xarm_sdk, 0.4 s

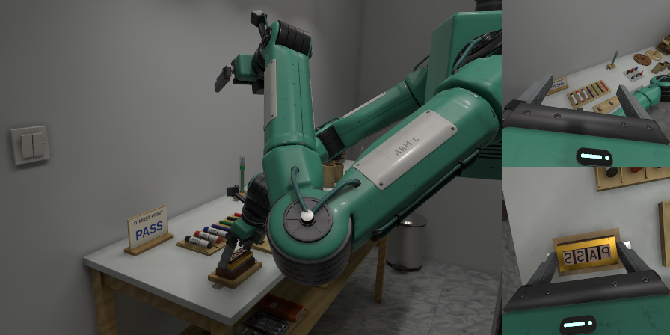R 585 52 904, 41 -10 -91, -25 -97 0, 99. L 555 82 1336, 62 -68 -39, -76 -65 -6, 110. Camera 263 947 1377, 29 -93 -24, -95 -30 1
right.set_servo_cartesian([585.0, 52.3, 904.4, 179.9, -24.8, -14.2])
right.set_gripper_position(766)
left.set_servo_cartesian([555.3, 81.8, 1335.8, -171.2, -66.6, -57.6])
left.set_gripper_position(850)

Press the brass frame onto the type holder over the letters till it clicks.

right.set_servo_cartesian([583.8, 52.1, 900.6, 179.9, -24.8, -14.2])
right.set_gripper_position(689)
left.set_servo_cartesian([555.1, 81.7, 1335.6, -171.0, -66.6, -57.8])
